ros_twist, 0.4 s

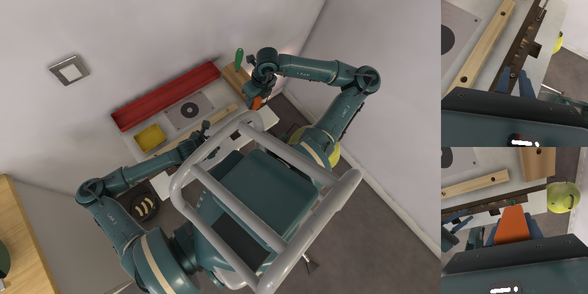R 324 -313 157, 1 -1 -100, -1 -100 1, 42. L 323 -131 31, 15 -64 -75, -97 -23 0, 20. Base. Camera 43 95 884, 27 -25 -93, -60 -80 4

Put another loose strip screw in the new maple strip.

right_twist: {linear: {x: 0.000, y: 0.000, z: 0.007}, angular: {x: 0.00, y: 0.00, z: 0.00}}
right_gripper: {position: 0.032}
left_twist: {linear: {x: 0.002, y: 0.001, z: -0.026}, angular: {x: 0.00, y: 0.00, z: 0.00}}
left_gripper: {position: 0.020}
cmd_vel: {linear: {x: 0.000, y: 0.000}, angular: {z: 0.000}}
